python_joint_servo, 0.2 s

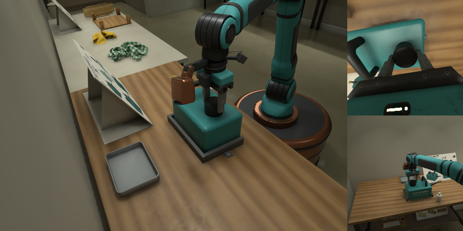R joints -8 13 83 0 84 19, 784 104 154, 0 0 -100, 18 98 0, 58. Camera 1247 487 583, -49 -62 -62, -74 67 -9
arm.servo_j([-0.143, 0.223, 1.445, 0.001, 1.467, 0.326])
arm.gripper.move(0.058)

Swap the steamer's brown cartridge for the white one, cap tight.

arm.servo_j([-0.142, 0.222, 1.441, 0.002, 1.473, -0.286])
arm.gripper.move(0.048)
